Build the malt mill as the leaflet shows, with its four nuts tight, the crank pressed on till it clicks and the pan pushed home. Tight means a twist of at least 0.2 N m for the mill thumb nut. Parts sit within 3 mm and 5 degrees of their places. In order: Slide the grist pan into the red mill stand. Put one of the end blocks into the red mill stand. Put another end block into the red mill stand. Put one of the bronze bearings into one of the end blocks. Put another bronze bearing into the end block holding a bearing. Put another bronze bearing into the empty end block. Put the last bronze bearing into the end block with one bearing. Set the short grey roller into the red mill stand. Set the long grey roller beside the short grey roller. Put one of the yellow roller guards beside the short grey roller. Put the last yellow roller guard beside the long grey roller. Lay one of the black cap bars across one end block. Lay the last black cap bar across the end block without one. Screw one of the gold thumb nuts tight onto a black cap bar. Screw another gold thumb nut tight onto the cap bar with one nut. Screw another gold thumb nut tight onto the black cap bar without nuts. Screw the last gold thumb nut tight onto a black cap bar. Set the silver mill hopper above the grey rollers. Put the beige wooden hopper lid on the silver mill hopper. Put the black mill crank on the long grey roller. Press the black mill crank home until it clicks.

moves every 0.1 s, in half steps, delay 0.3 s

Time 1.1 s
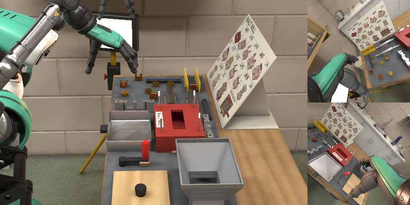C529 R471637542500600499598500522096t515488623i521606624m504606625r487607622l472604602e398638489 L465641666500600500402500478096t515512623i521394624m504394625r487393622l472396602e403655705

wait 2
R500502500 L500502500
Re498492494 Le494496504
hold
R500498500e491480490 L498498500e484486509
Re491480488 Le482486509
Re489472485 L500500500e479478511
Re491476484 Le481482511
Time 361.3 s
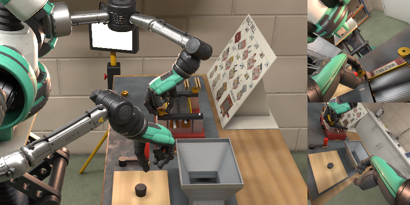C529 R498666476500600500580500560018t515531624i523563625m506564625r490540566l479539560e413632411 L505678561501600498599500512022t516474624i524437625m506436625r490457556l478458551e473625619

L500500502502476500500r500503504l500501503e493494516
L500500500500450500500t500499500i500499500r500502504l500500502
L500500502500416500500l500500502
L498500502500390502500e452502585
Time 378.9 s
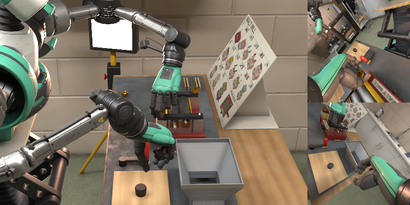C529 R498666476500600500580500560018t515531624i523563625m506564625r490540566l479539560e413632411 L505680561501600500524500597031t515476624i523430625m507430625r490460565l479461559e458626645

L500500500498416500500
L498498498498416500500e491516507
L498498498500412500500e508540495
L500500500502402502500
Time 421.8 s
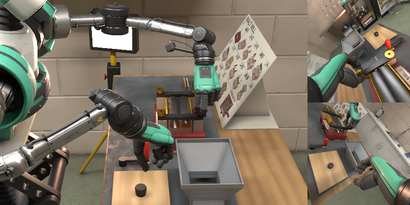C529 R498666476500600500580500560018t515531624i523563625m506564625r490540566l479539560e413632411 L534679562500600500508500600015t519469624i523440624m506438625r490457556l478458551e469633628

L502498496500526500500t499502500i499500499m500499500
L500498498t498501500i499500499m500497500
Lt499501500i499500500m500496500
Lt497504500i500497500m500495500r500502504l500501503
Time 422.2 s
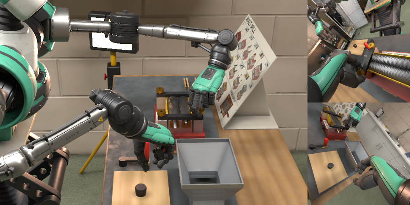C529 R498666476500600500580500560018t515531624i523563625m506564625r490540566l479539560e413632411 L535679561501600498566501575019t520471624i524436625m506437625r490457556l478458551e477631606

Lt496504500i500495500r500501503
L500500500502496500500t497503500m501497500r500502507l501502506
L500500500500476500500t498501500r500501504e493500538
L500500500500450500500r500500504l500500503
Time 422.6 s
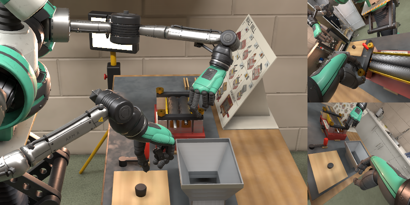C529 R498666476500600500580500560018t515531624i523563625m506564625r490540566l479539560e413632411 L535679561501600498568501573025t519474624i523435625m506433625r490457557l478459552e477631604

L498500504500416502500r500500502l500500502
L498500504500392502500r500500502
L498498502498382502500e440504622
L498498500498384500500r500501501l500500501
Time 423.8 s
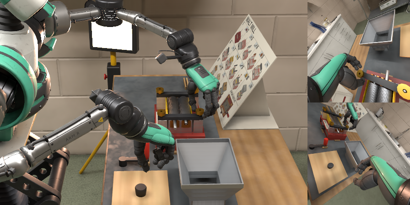C529 R498666476500600500580500560018t515531624i523563625m506564625r490540566l479539560e413632411 L535679561500600500423500564031t515477624i523430625m507430625r490460566l478461559e461629641

L502500498502376500500e554500417
L500498500502374502500t500495500i500503500m500505500
L500498500502374502500
L498500500504386502500m500505500e541500397
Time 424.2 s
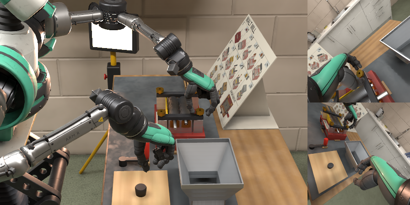C529 R498666476500600500580500560018t515531624i523563625m506564625r490540566l479539560e413632411 L535679561500600498400500495031t515477624i523430625m507430625r490460566l478461559e466630634

L498500500504408502500t500501500i500503501m500505500e530476416
L498498500502438502500m499500500e518468443
L496498500502470502500i500504500
Li500506499m500500499
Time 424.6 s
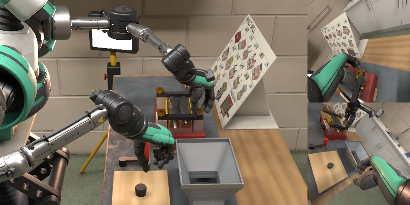C529 R498666476500600500580500560018t515531624i523563625m506564625r490540566l479539560e413632411 L535679561501600498439499421023t515472624i523433625m507434625r490460566l478461559e475631615

L498500500i500506499
L500500500500512502500t500499500i501500500e497486508
L500500500500534500500t501491498i499503499m500505498r500500499l501500499e494472528
L500498500500564500500t502483496i499507498m499508497r500500497l501500497
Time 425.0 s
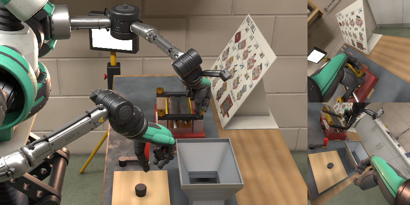C529 R498666476500600500580500560018t515531624i523563625m506564625r490540566l479539560e413632411 L535679561501600499463500407024t515474624i523437625m506434626r490460566l478461559e477627608

L498500500500594500500t502479493i498510497m499511496
L498500500498614500500r500500497l501500497
L498500502498622500500t501481494i498510497m500510497r500500497l500500498
L498500502498624498500t500481494r500500497l500500498e445500594
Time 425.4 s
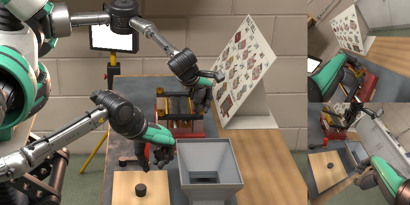C529 R498666476500600500580500560018t515531624i523563625m506564625r490540566l479539560e413632411 L535679561500600499443500418017t516470623i523439625m506436625r490460565l479461558e476623613

L500500502498622498500r500500497l500500498
L500500502498616498500t499480493r500500497l500499498
L502500502498604498500
L504500502498592498500m500509496r500499498l500499498
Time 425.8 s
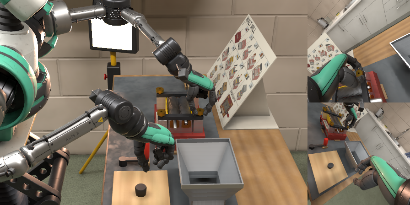C529 R498666476500600500580500560018t515531624i523563625m506564625r490540566l479539560e413632411 L535679561500600500401500488015t517469624i523440625m506437625r490460561l479460555e467623632

L504500502498588500500
L506500502498588500500
L506498502498588500500t499480493r499499499l500499499
L508498503498596500500
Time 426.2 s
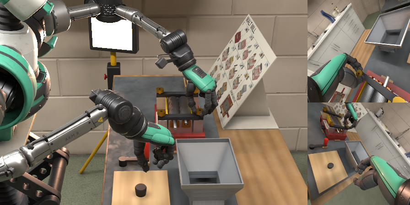C529 R498666476500600500580500560018t515531624i523563625m506564625r490540566l479539560e413632411 L534679561500600500419500559015t517470624i523441625m506438625r491460558l479459553e461625641

L508500501498608500500
L508500501498618500500t496480493m500508497r500498499
L508500499498622498500i499509496m500507497r500499500
L508498499498610500500t497491497i499505498m500504498
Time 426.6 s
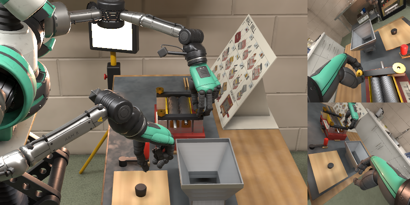C529 R498666476500600500580500560018t515531624i523563625m506564625r490540566l479539560e413632411 L534679561500600501470500595015t518470624i523440625m506438625r490459556l478458551e464630636

L506498496498586500500t500501500i500501500m500501500r500501500
L504498494500554500500t500502500i499500500m500500499r500501500
Lt498503500i499500499m500499499
L500500498502506502500t498502500i499500499m500498500
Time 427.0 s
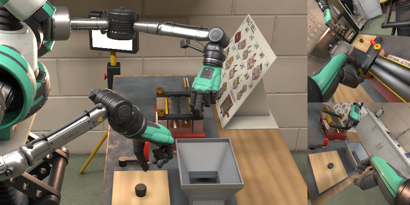C529 R498666476500600500580500560018t515531624i523563625m506564625r490540566l479539560e413632411 L534679562501600499549500587016t519469624i524439625m506437625r490458556l478458551e474632615

Lt499502500i499499500m500496501
Lt498504500i500494500m500495501r500501504l500501501
Lt497503500i500493499l501502505
L500498500500496500500i500496499m500497500r500501507l500501504
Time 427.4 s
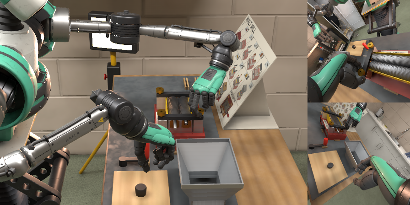C529 R498666476500600500580500560018t515531624i523563625m506564625r490540566l479539560e413632411 L535679561501600499568501573022t519473624i524436625m506436624r490459556l478458551e477631604

L500498500500476500500i500499500r500500505l501502504
L500500502500450500500r500500504l501502503e481510577
L498500504500416500500l501501503
L498500502500392502500r500500502
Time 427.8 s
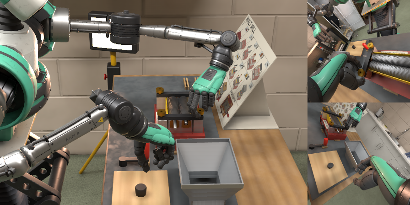C529 R498666476500600500580500560018t515531624i523563625m506564625r490540566l479539560e413632411 L535679561500600499568501573031t516476624i523430625m507431625r490460561l478460555e477631604

L498498500498382502500e440502620
L498498500496384500500l500500501
L496498500496392500500
L496498498498400500500
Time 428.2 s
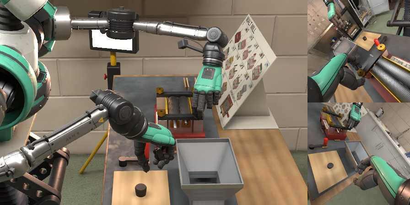C529 R498666476500600500580500560018t515531624i523563625m506564625r490540566l479539560e413632411 L535679561501600501522499598031t516477624i523430625m506430625r490460565l479461558e471633623

L498498498498406500500
L498500498498408500500e489490513
L500500498498408500500e500508498
L500500498500402502500
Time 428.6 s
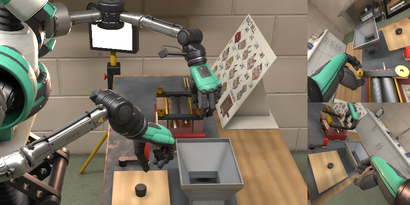C529 R498666476500600500580500560018t515531624i523563625m506564625r490540566l479539560e413632411 L535679561500600500448500585031t516477624i523430625m506430625r490460566l479461559e462630639

L500500500502390502500
L500500500502380502500
L502498498502376500500e554500419
L502500498502374500500t499496500i500504500m500505500
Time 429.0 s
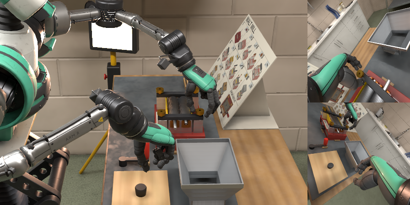C529 R498666476500600500580500560018t515531624i523563625m506564625r490540566l479539560e413632411 L535679561500600499406500535031t516477624i523430625m506430625r490460566l479461559e462630640

L500498500504374502500
L498500500502386504500i500504500m500505500e539500398
L496500500502408504500t500497500i500504500m500505500e528474418
L496498500504438502500t500497500i500504500m499500500e518466443
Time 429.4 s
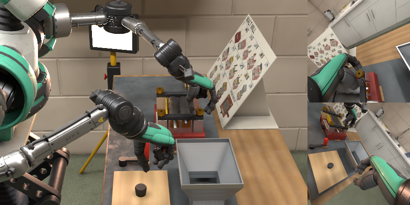C529 R498666476500600500580500560018t515531624i523563625m506564625r490540566l479539560e413632411 L535679561501600498412500452030t516476624i523431625m506432625r490460566l479461559e471630625

L496500500502470502500t500497500i500504500m500499499
Lt500497500i500504500
Lt500497500i500499500m500501500
L500498500500512500500t500498500i500502500m500502500e497486508
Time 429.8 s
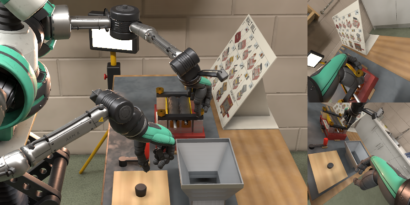C529 R498666476500600500580500560018t515531624i523563625m506564625r490540566l479539560e413632411 L535679561501600499460499409021t515472624i523436625m506435626r490460566l479461559e476627609

L500500500500534500500t501491497i499505498m500505498r500499498l500499499e494470526
L500500500500564500500t501485495i499509497m500508497r500500497l501500497
L498500502500594500500r500500497l501500497
L498498502500616500500t501485496i499508498m499508498r500500497l501500497
